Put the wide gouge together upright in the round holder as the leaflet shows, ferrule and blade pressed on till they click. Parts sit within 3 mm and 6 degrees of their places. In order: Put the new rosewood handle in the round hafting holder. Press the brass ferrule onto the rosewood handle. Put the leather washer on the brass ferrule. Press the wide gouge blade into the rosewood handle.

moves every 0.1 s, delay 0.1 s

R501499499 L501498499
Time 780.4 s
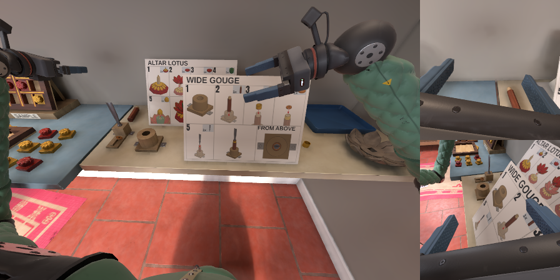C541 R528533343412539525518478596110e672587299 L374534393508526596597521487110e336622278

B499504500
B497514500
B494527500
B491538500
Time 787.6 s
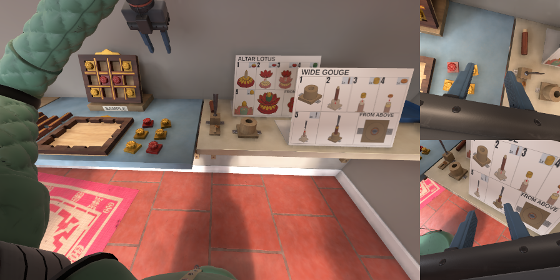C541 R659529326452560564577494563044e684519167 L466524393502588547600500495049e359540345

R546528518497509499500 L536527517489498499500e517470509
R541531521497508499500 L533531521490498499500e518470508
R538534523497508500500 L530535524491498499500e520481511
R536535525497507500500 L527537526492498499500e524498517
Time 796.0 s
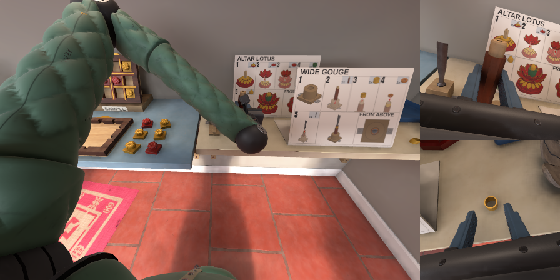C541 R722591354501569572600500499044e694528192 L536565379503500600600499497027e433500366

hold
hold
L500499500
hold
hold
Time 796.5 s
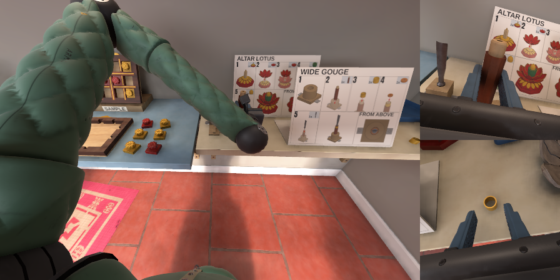C541 R722591354500569572600500499044e694528192 L536565380503500600600499497027e434501366

hold
R499500502 L503499500500500501500e511496499
R499504506 L510499502e520489497
R500510512 L520499504e534479492
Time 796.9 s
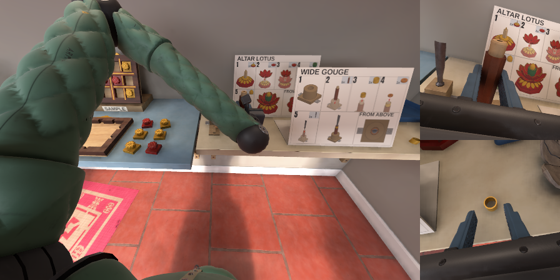C541 R722592355501569572600500499044e695530193 L538565380503501600600500497027e437498365

R500515516 L525500505e542473488
R500513515 L521502504e538479489
R499509511 L512504502500501500500e527488493
R497504508 L504506500e519494496
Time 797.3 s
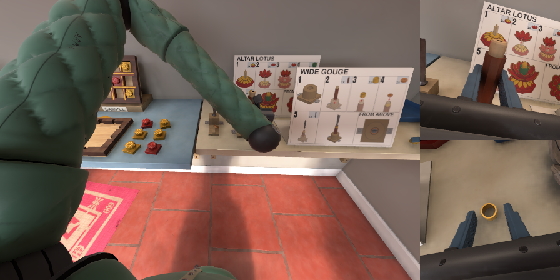C541 R722598361500569572600500499044e696539199 L546567382503500600600501497027e450489361

R497502506 L499508499e518495496
R499502503 L499512499e522495495
R500500500 L499517499e527495494
L499521499e525504499
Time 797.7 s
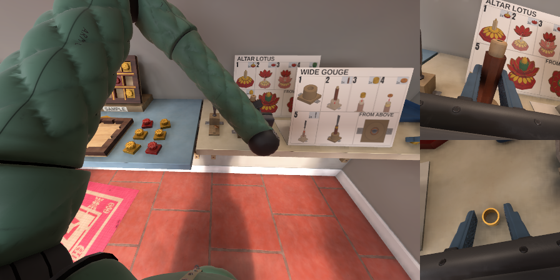C541 R722600363500569572600500499044e698542200 L547572382504500600600500496027e457486358

L498522499e519513505
L498517500
L498510500
L499504499
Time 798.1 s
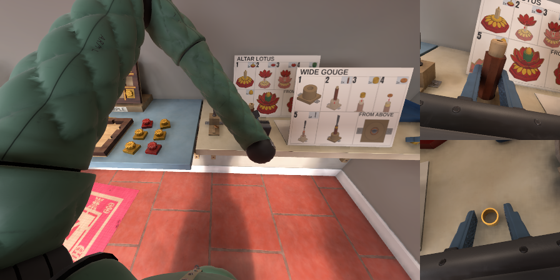C541 R722600363500569572600500499044e697542200 L547580382504501600600500496027e461489360

L499501499
hold
hold
R499498500499500500460 L499500500500500500517
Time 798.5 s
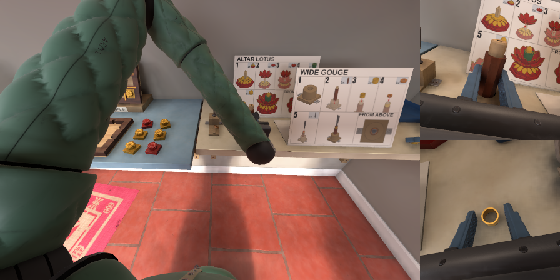C541 R722600363500569572600500499044e697542200 L547580382504500600600500496027e462490360

R499498500500500500460
R499498499500500500460
R499497499500500500464
hold
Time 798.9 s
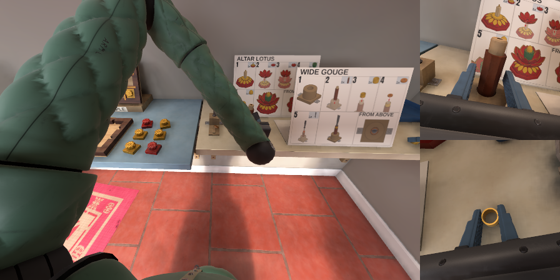C541 R722600363500570572600500499025e697542200 L547580382504500600600500496044e462490360

hold
R499497499 L498499498
R499492499 L498499494e509498497
R498485498 L498498487e517492492
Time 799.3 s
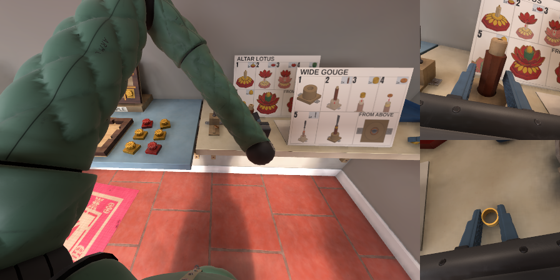C541 R722600363500570572600500499025e697542200 L546580382504500600600500496044e462490360

R491474495500499499500 L496497475498500501500e521486488
R482466490 L492497467495500502500e512488491
R468465484500498500500 L479494474488500506500e481484494
R456469480500498500500 L466491486480500510500e448479493
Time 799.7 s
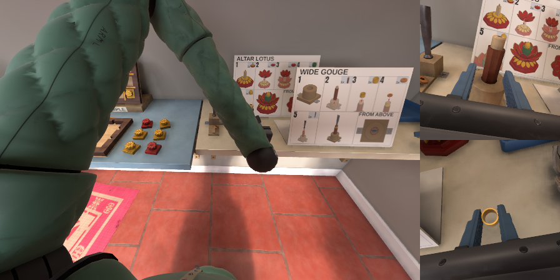C541 R715588359500570572600500501025e695533196 L542580371504508600600504496044e463483355

R450473479500497500500e490466484 L458485494475501512500e426473488
R448474479500497500500 L457483494474502512500e418473484
R449476481500497501500 L459484495474504511500e419479480
R449478482500497501500 L462489497474505511500e419491482
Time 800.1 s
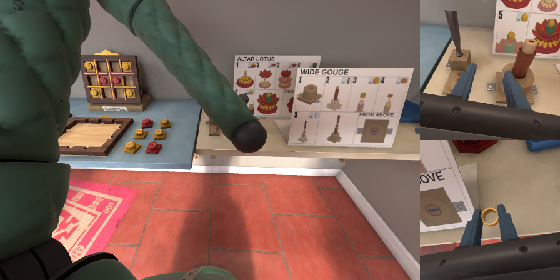C541 R696578351498569572600499504025e691516187 L527574369502543590598518489044e432471349

R448479484500497501500 L467505507474506510500e426513494
R446479486500497500500 L472523518476506509500
R444482491499497500500 L479534525480505507500
R443483494500497500500 L485533524484504506500
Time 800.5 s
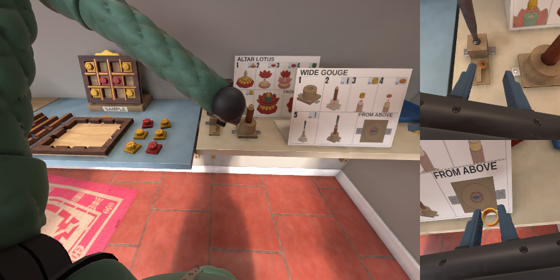C541 R674570346495570572600499508025e686506183 L515581375502570571593524474044e406478348

R444487499500496501500 L492523516490503504500e493516508
R443490504500496501500 L495513509495502502500e498509505
R443493509500497501500 L497505503498501501500
R443494512500497500500 L498501501499500500500
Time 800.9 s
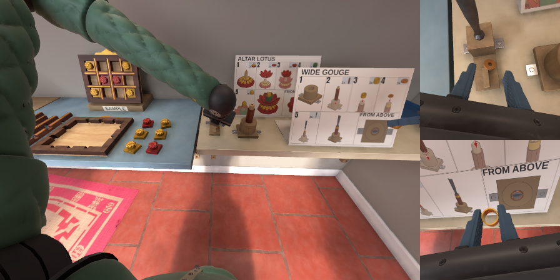C541 R651566348491570571599500512025e687504188 L513588380501577564591525468044e403483349

R450496512500497500500e514516534
R458497511e515522532
R463497509501498500500e514523530
R465497509501498500500e508508531
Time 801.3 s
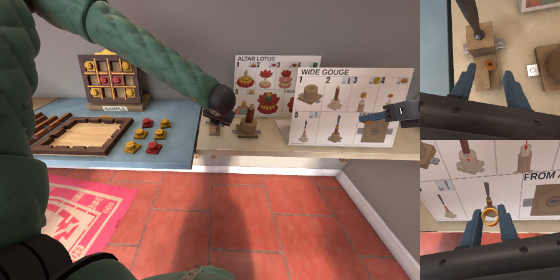C541 R633565352489570571599500515025e692511200 L513588380501577563591525468044e403483349

R466497509501497500500e496477531
R464497509e490463533
R459497511500498500500e488460538
R453498513500497500500e484459546
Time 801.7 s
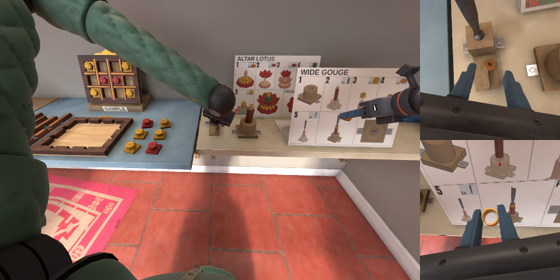C541 R619565357488570571598499518025e689500212 L513588380501577563591525468044e403483349

R448498515500497501500e480458552
R445497515500497501500e478460555
R442497515500496500500e475463558
R442496514501496500500e473467557
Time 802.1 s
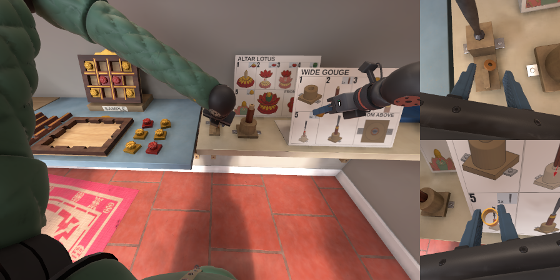C541 R600565362485570570598500521025e683487227 L513588380501577563591525468044e404483349

R441496514501496500500e471471556
R443495513500497501500e470475554
R442495512500497501500e469479555
R443494512501497500500e477493555
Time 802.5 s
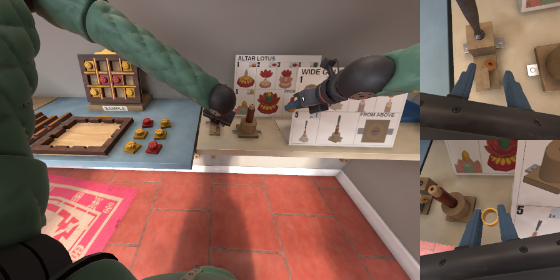C541 R574563368481570569597500526025e668472253 L513588379501577563591525468044e404482349

R444494511501496500500e483505555
R450495510500497500500e489515552
R460495509500498500500e494520545
R471496505500498500500e496518534
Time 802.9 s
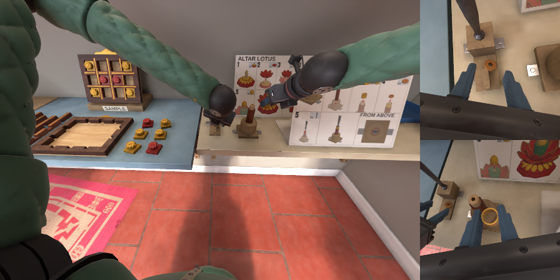C541 R554562373479570568596500529025e663475272 L514588379501577563591525468044e404482348

R483497502
R493497500
hold
hold
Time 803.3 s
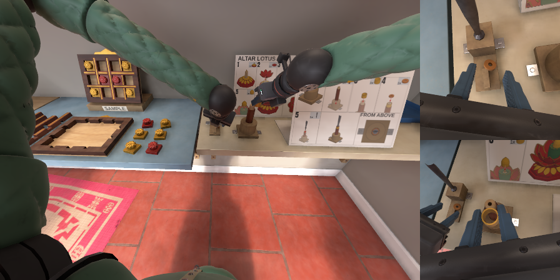C541 R549561373478570568595500531025e662477276 L513588379501577564591525468044e404482348

hold
R499499500
hold
hold
R499499499
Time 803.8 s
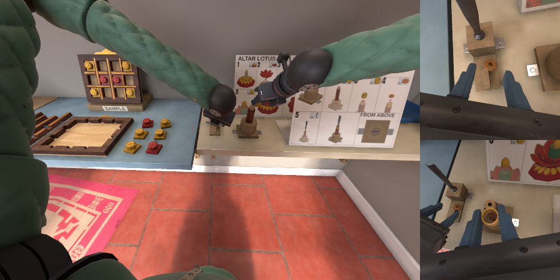C541 R549562374478570568595500531025e662477276 L513588379501577563591525468044e404482348

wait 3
R498498503 L500499499500500499487
R496498507501500500500
R494499513 L500499499500500499500
R494500516
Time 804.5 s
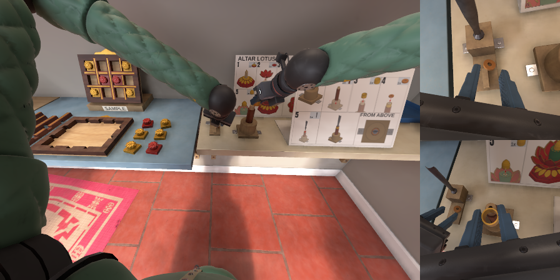C541 R548562377478569569595500531025e660477278 L514588379501577563592524468031e404483349

R495502513
R497504507501500501500
R498505502
R499506499
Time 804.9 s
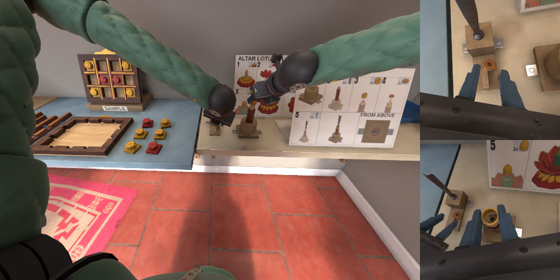C541 R547563381478569569595500531025e659477281 L514588379502577563592524468031e404483348

R499509499
R499512499
R499512499
R499511499
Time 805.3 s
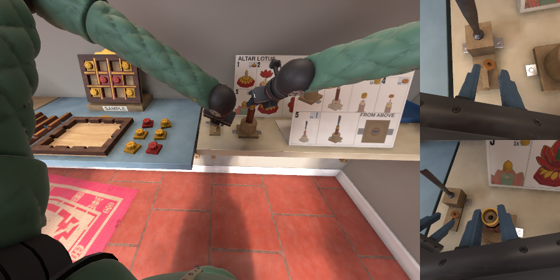C541 R547568381477569569595500531025e659480284 L514588379502577563592524468031e404483349

R499510499
R499512499
R500512500
hold
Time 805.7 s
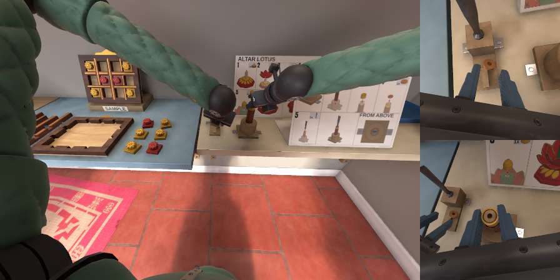C541 R547570381477567571595500531025e661483286 L514589380502577564592524468031e404483350

R499506500
R499501500
R499497500
R499493499
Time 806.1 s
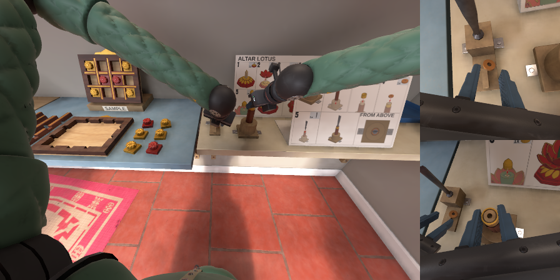C541 R547569381477568569595500531025e660481285 L514589379502577563592524468031e404483349

R499492498
hold
hold
R499498499499500500500
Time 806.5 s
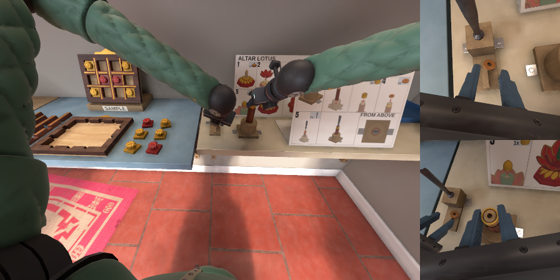C541 R547568381478568569595500531025e660480284 L514588379502577563592524468031e404483348

hold
hold
R499500499 L499502502
R499502499 L499506505
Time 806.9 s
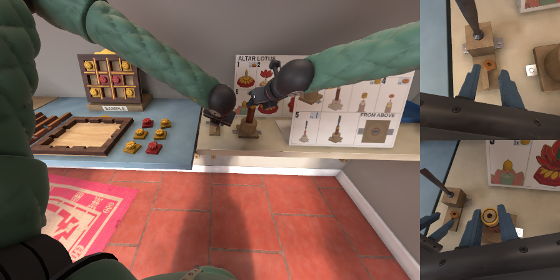C541 R547568381478569569595500531025e659480284 L514589379502577563592524468031e404483349

R499504499 L500512509
R499504499 L500516513e504515511
L500515512e504513510
L499512509e503511508
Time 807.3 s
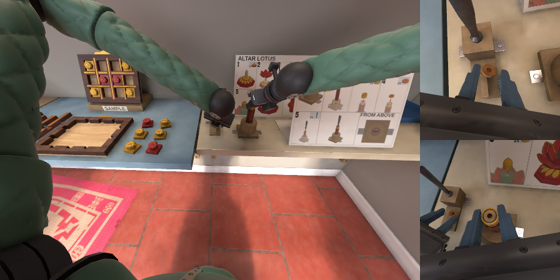C541 R547569381478569569595500531025e659481285 L514595384501577563592524468031e405487352

L500508506500501499500e502510506
L500506505
L499502502500500500500
L499500500
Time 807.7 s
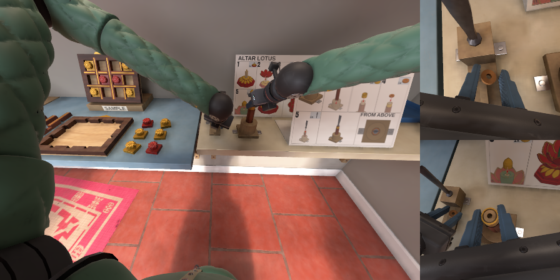C541 R547569381478569569595500531025e659481285 L514597386503578563592523468031e405489353

hold
hold
R499499499500500500519 L499499500500500500489
hold
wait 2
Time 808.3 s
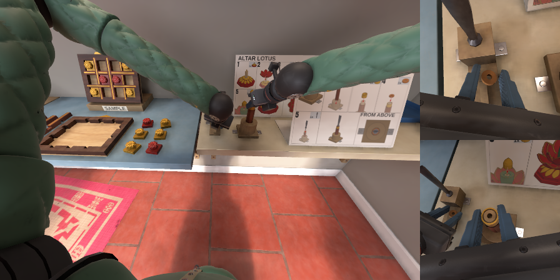C541 R547569381478569569595500531037e659481285 L514597387502578563592524468023e405489353

hold
hold
R500497497 L500496499
R501493493 L500492499
R505487488 L501482498501501499500
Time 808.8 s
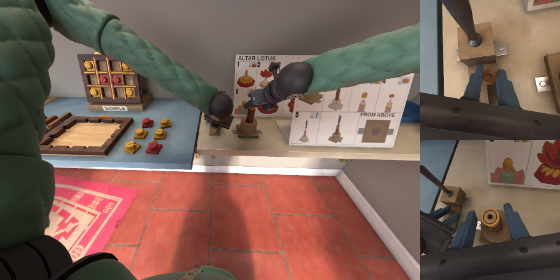C541 R547569380478569569595500531044e660480284 L514597387502578563592524468022e405488352

R512481483 L504471497502502498500e495489492
R523477482 L512462494505504496500e496486491
R536478484 L523459490508507493500e499489493
R545480488 L530459488510509491500e499494496
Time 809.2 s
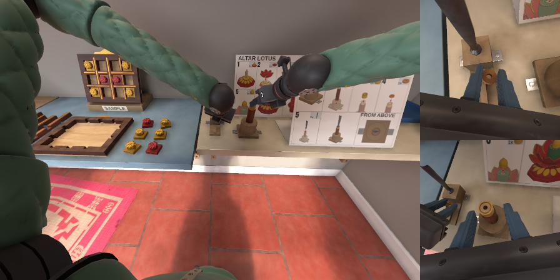C541 R554562374478569569595500531044e668480269 L518585385508574567591522465022e403483348

R548481490 L532458488510510489500e498497496
R549480491 L532459488509511488500e495499498
R547480490 L530463488508511487500e494504500
R547479490 L529470488507511486500e495510504
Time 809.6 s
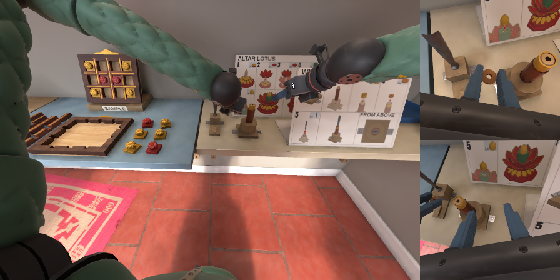C541 R574554370477569569595501531044e680487249 L531569381528562573588513455022e401481346

R548480489 L530481486506511486500e497519511
R544481490 L526490488505510488500e499522514
R539484492 L519496491504508490500e500522514
R530486494 L511498494502505494500
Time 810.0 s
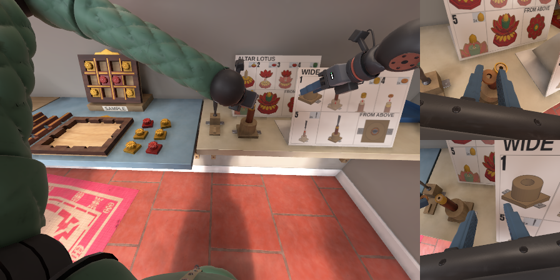C541 R593547367477569569595501531044e689500233 L542562376548550572582502443022e400487350

R519490495 L503499496501503497500
R509494496
R503496498
hold
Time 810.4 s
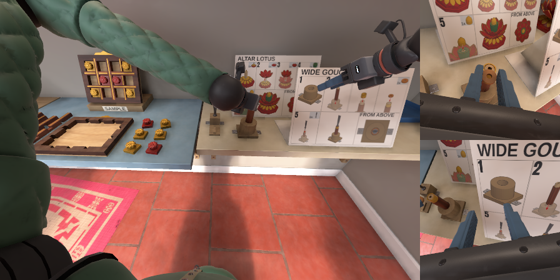C541 R601544365477569569595500531044e691504228 L544562375553547571580500440022e399489351

hold
hold
L502499502499499500500
L504499505499499499500
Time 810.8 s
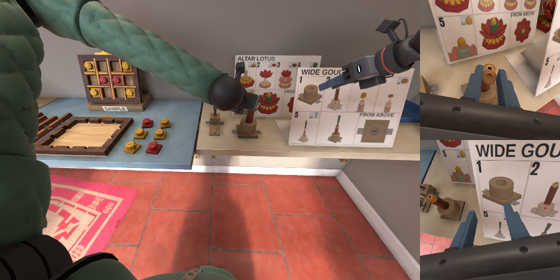C541 R601544365478569569595500531044e691504228 L545562375553547571580500440022e400489351

L507500510498498499500
L509501512498498499500e512504507
L508502509498499499500e511503506
L504503504
